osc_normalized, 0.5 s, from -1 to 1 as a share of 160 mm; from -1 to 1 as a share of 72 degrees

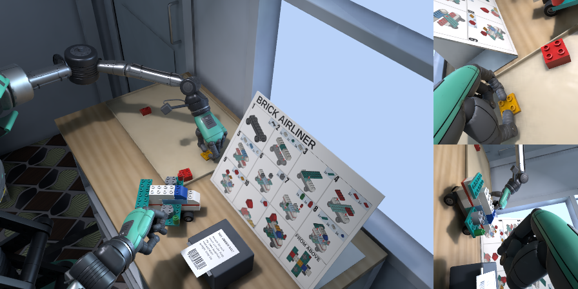R 533 -111 962, 64 31 -71, -8 94 34, 0, tips 21 44 80, 17 48 124, 6 44 75, -10 40 66, -22 39 60. L 647 246 838, -2 -1 -100, -57 82 0, 7, tips 17 -30 107, 19 -62 108, 6 -44 67, -10 -40 59, -21 -40 53. Base. Camera 622 -628 1717, 4 72 -69, 100 -6 0

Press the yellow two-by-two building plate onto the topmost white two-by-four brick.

[0.000, 0.000, 0.000, 0.000, 0.000, 0.000, 1.00, 0.000, 0.000, 0.000, 0.000, 0.000, 0.000, 0.000, 0.000, 0.000, 0.000, 0.000, 0.000, 0.000, 0.000, 0.000, -0.087, -0.170, 0.510, 0.003, -0.001, -0.073, 1.00, 0.000, 0.000, 0.000, 0.000, 0.000, 0.000, 0.000, -0.006, -0.013, 0.000, 0.000, 0.000, -0.003, -0.006, -0.007, 0.000, 0.000, 0.000]
